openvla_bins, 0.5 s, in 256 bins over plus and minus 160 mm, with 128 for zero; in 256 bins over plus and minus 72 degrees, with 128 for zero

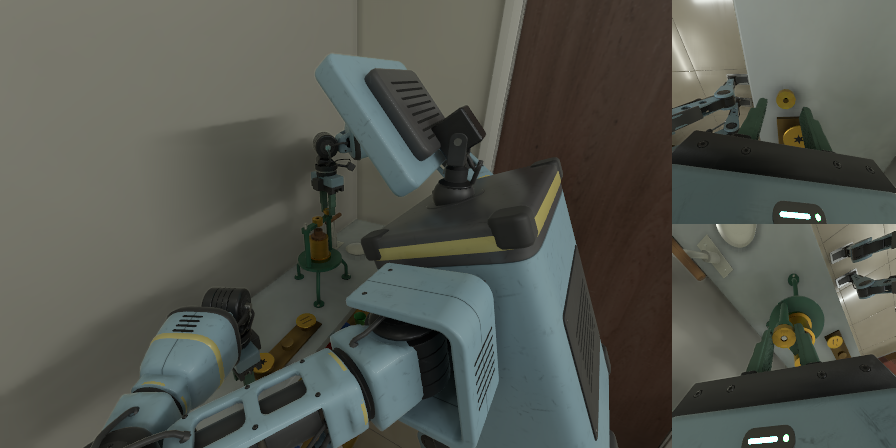R -25 -46 978, 3 90 43, 62 32 -72, 30. L -198 343 652, 3 91 42, -67 -30 68, 46. Base. Camera 636, -3 -90 -43

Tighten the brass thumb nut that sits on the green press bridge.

128 128 128 126 80 106 103 128 128 128 128 128 128 107 128 128 128
